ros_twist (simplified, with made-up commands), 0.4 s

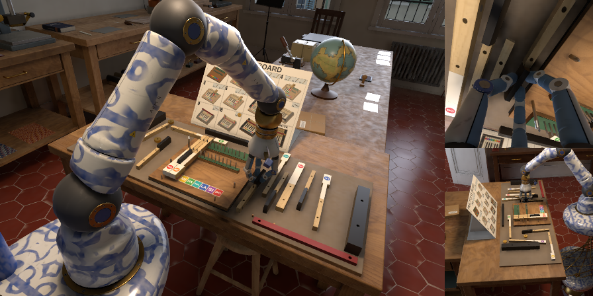R 496 -172 41, 0 0 -100, 4 100 0, 16, tips 0 -11 148, 15 10 148, -15 11 147. Base. Camera -172 -371 585, 75 37 -55, 47 -88 5

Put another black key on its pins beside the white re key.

twist: {linear: {x: -0.002, y: 0.014, z: 0.149}, angular: {x: 0.00, y: 0.00, z: -0.22}}
gripper: {position: 0.001}
thumb: {thumb_x: 0.000, thumb_y: 0.000, thumb_z: 0.000}
index: {index_x: 0.000, index_y: 0.000, index_z: 0.000}
middle: {middle_x: 0.000, middle_y: 0.000, middle_z: 0.000}
cmd_vel: {linear: {x: 0.000, y: 0.000}, angular: {z: 0.000}}
